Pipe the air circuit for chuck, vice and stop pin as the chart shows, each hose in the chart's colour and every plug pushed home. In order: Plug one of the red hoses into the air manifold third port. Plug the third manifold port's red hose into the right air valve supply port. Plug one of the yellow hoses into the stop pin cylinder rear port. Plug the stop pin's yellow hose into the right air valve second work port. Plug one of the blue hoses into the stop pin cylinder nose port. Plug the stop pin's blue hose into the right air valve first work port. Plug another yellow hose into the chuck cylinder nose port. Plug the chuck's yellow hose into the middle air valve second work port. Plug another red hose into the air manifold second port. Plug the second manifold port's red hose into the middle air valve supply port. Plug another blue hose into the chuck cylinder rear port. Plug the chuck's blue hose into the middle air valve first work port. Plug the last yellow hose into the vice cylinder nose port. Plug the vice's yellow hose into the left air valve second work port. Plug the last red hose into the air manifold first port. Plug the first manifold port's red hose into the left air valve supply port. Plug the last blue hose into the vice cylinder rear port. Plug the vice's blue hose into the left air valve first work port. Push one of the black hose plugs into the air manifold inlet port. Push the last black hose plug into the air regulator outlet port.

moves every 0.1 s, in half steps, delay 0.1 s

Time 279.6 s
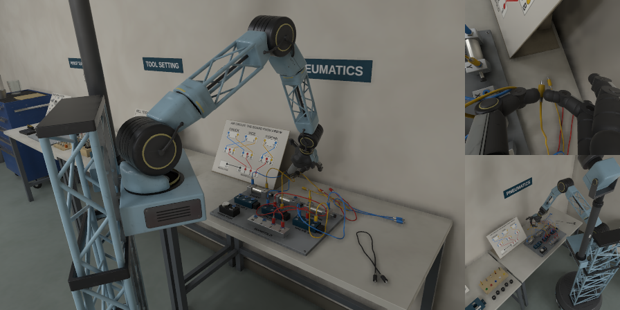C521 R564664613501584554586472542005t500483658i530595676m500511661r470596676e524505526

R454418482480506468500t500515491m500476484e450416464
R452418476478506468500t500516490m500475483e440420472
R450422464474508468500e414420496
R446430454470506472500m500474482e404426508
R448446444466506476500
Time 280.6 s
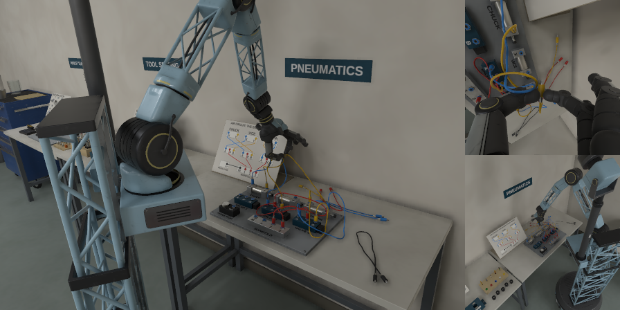C521 R545638589541591507576462552004t500484659i530595676m500511661r470595676e500480521

R520550468458514498500
R530558488460518500500
R536560500462520502500
R538562508462520502500
R536562510464520504500e536614574
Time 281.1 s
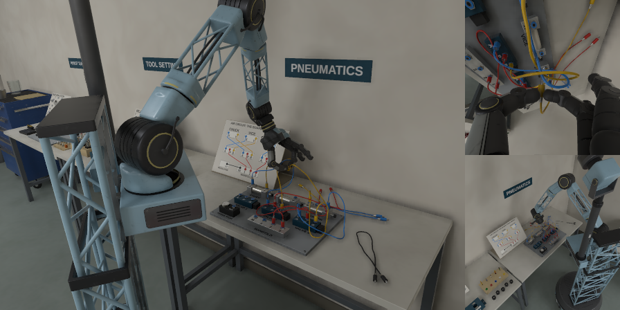C521 R551650582539587471584480551004t500484659i530595676m500511661r470595676e510500536

R530564512466522506500e532618568
R524564508470522508500m500475483r500499501e530618558
R518568506474520508500i500499500
R514566504482514506500
R508558502490508504500t500513492i500498501m500480487r500497501
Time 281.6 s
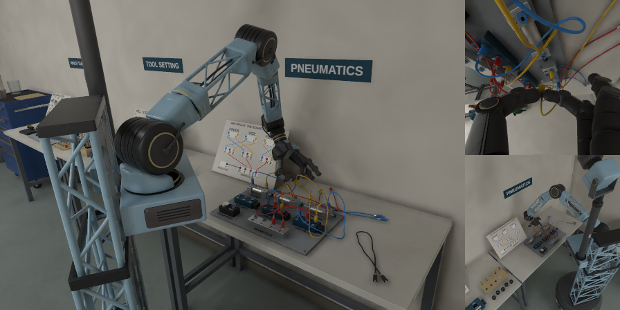C521 R557666584525578443593498538004t500484659i530594676m500511661r470595677e518529549

R504544500t500510494i500498501m500484490
R502522498t500509495i500499501m500486492r500499500
hold
Ri500501499r500502499
R500500500
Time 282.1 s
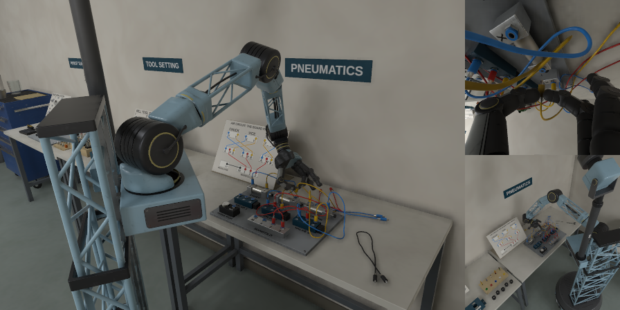C521 R557674584523577440593500536004t500484659i530593677m500511662r470593677e520535550

hold
hold
R500502500
R500508500
R498516502
